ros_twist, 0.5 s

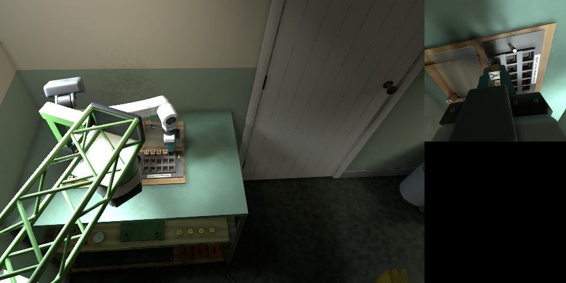R 753 29 89, 0 0 -100, -92 -39 0, 23. Base. Camera -30 -364 1266, 59 14 -79, 31 -95 6

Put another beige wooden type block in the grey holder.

twist: {linear: {x: 0.001, y: 0.001, z: -0.063}, angular: {x: 0.00, y: 0.00, z: 0.00}}
gripper: {position: 0.000}
cmd_vel: {linear: {x: 0.000, y: 0.000}, angular: {z: 0.000}}
